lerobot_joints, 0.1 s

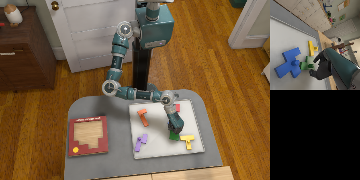R joints 57 26 -68 99 25 -71 23, 607 8 43, 28 -25 -93, 78 62 7, 16, tips 15 25 125, 15 68 126, 6 44 74, -10 40 66, -22 39 59. Torso joints 726. Base. Camera 1024 -353 1260, -51 14 -85, 23 97 3
{"j1.pos": 56.7, "j2.pos": 26.0, "j3.pos": -68.2, "j4.pos": 99.0, "j5.pos": 25.4, "j6.pos": -70.7, "j7.pos": 22.9, "grip.pos": 16, "thumb_x.pos": 15.2, "thumb_y.pos": 25.1, "thumb_z.pos": 124.6, "index_x.pos": 15.2, "index_y.pos": 67.8, "index_z.pos": 125.9, "middle_x.pos": 6.2, "middle_y.pos": 43.5, "middle_z.pos": 74.0, "ring_x.pos": -9.9, "ring_y.pos": 40.3, "ring_z.pos": 66.0, "little_x.pos": -21.6, "little_y.pos": 38.9, "little_z.pos": 59.5, "t1.pos": 725.9, "forward.pos": 0.0, "left.pos": 0.0, "turn_left.pos": 0.0}

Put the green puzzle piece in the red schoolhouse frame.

{"j1.pos": 56.2, "j2.pos": 26.0, "j3.pos": -68.3, "j4.pos": 98.8, "j5.pos": 24.8, "j6.pos": -70.3, "j7.pos": 23.3, "grip.pos": 8, "thumb_x.pos": 15.2, "thumb_y.pos": 30.0, "thumb_z.pos": 124.6, "index_x.pos": 15.7, "index_y.pos": 60.7, "index_z.pos": 125.9, "middle_x.pos": 6.1, "middle_y.pos": 43.5, "middle_z.pos": 74.1, "ring_x.pos": -9.9, "ring_y.pos": 40.3, "ring_z.pos": 66.1, "little_x.pos": -21.3, "little_y.pos": 38.9, "little_z.pos": 59.1, "t1.pos": 725.9, "forward.pos": 0.0, "left.pos": 0.0, "turn_left.pos": 0.0}
